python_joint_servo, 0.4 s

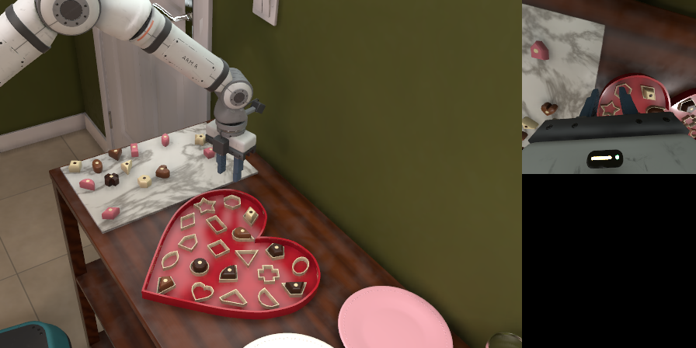R joints 3 48 84 -1 48 -30, 685 -31 853, 1 -1 -100, 46 -89 1, 36. Torso joints 482. Base. Camera 270 -938 1657, 38 68 -63, 90 -43 8
arm.servo_j([0.047, 0.835, 1.460, -0.010, 0.841, -0.518])
arm.gripper.move(0.036)
torso.move(0.482)
base.move(0.000, 0.000, 0.000)

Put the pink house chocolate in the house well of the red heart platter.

arm.servo_j([-0.123, 0.857, 1.424, -0.003, 0.856, -0.139])
